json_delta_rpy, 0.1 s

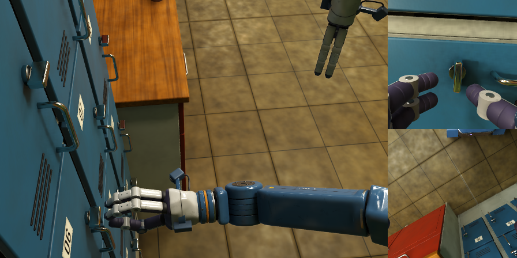R 549 -225 1246, 0 0 -100, 0 100 0, 126, tips 0 -75 146, 12 74 147, -12 74 147. L 820 299 1176, 87 49 0, 0 0 -100, 28, tips 0 23 145, 12 -23 146, -12 -23 146. Camera 559 565 1817, 25 -60 -76, -92 -38 0

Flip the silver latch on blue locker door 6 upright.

{"left": {"position": {"x": 6.4, "y": 2.7, "z": -1.4}, "grip": 0.16, "thumb": {"thumb_x": 0.0, "thumb_y": -1.3, "thumb_z": 0.0}, "index": {"index_x": 0.0, "index_y": 1.0, "index_z": 0.0}, "middle": {"middle_x": 0.0, "middle_y": 1.0, "middle_z": 0.0}}}
